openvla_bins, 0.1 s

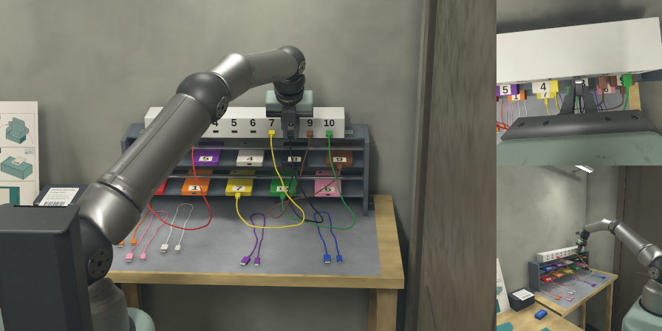R 104 -81 2020, 6 67 74, 100 1 -10, 15. Camera 978, -3 -91 -40

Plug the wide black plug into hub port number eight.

129 127 131 128 128 128 0
